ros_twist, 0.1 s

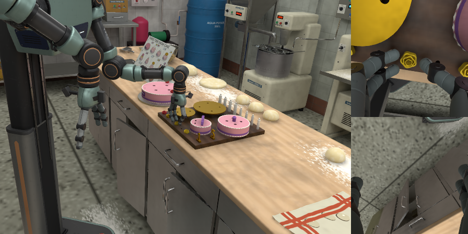R 359 -360 266, 0 0 -100, 0 100 0, 126, tips 0 -75 146, 12 74 147, -12 74 147. L 497 271 46, -1 2 -100, 74 -67 -2, 27, tips 0 23 145, 12 -22 147, -12 -22 146. Base. Camera 766 -1165 727, -17 89 -41, 97 22 6

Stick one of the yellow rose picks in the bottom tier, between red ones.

right_twist: {linear: {x: 0.000, y: 0.000, z: 0.000}, angular: {x: 0.00, y: 0.00, z: 0.00}}
right_gripper: {position: 0.126}
right_thumb: {thumb_x: 0.000, thumb_y: 0.000, thumb_z: 0.000}
right_index: {index_x: 0.000, index_y: 0.000, index_z: 0.000}
right_middle: {middle_x: 0.000, middle_y: 0.000, middle_z: 0.000}
left_twist: {linear: {x: 0.004, y: 0.002, z: -0.024}, angular: {x: 0.00, y: 0.00, z: 0.00}}
left_gripper: {position: 0.027}
left_thumb: {thumb_x: 0.000, thumb_y: 0.000, thumb_z: 0.000}
left_index: {index_x: 0.000, index_y: 0.000, index_z: 0.000}
left_middle: {middle_x: 0.000, middle_y: 0.000, middle_z: 0.000}
cmd_vel: {linear: {x: 0.000, y: 0.000}, angular: {z: 0.00}}
